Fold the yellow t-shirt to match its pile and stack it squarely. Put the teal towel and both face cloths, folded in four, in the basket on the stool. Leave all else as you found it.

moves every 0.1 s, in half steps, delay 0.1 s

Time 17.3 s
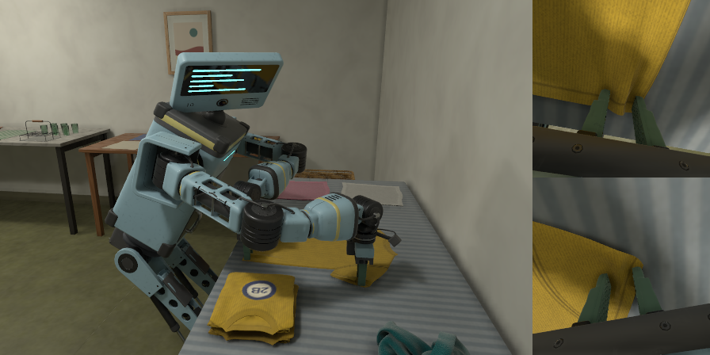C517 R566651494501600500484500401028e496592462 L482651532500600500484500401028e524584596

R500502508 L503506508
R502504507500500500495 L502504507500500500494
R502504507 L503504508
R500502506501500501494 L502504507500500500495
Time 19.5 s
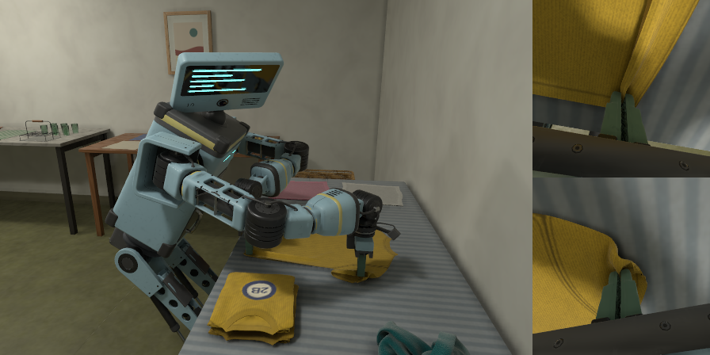C517 R567646499500600499484499401002e498590465 L483649536500600498484498401004e527583601

R502456518493500499500 L500484506493500502500
R503460520493500496500 L500486506490500502500
R504462523491500495500 L500486506487500502500
R504464525491500495500e512476511 L502488507486500503500
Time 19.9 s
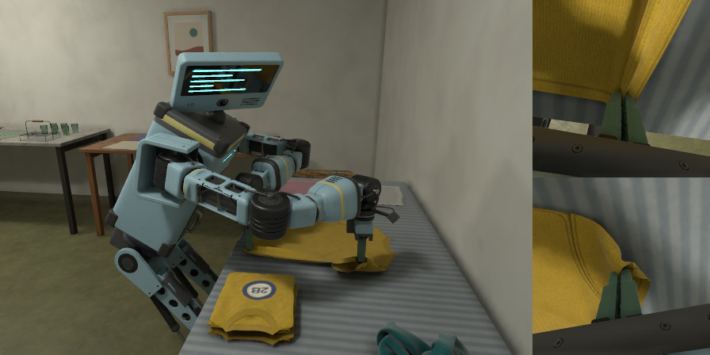C517 R568637504502600494484494401002e501586467 L483646537499600491484490402004e529582606

R505468530490500493500 L502490510486500503500
R505470532490500490500 L500492508487500502500
R505472535488500492500 L500492508487500502500
R505476538490500493500 L502492510484500502500
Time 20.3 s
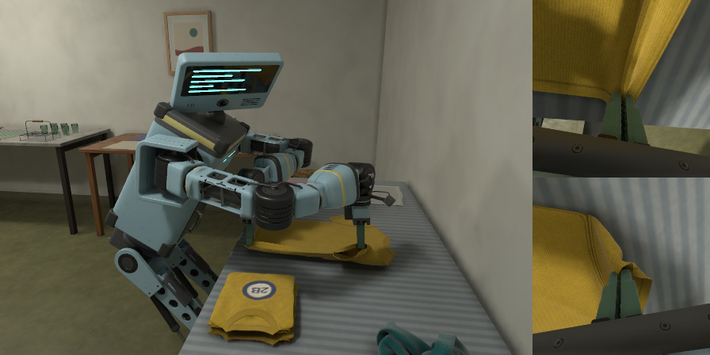C517 R569630510508599486483488402002e504581471 L484643539497598481484480403004e531583613

R507480542487500493500 L500494511483500503500
R507482548487500493500 L500494511483500503500
R507484548487500493500 L502494513484500502500
R507486548488500492500 L503496511484500502500
